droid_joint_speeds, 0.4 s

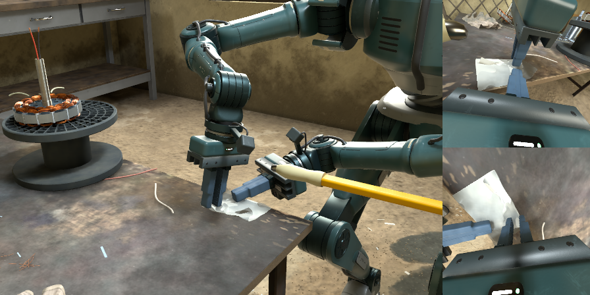R joints 71 51 -84 103 65 -80 -22, 493 -246 19, 22 -6 -97, 95 -23 22, 14. L joints 56 -11 -110 80 -25 -73 103, 438 -222 13, 88 -44 -19, -45 -89 -2, 0. Torso joints 124. Camera 1075 221 432, -74 -56 -38, -60 80 -2

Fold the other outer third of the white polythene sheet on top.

[0.00, 0.07, 0.00, -0.11, 0.21, 0.06, -0.66, 0.87, 0.00, 0.00, 0.00, 0.00, 0.00, 0.00, 0.00, 1.00, 0.000]
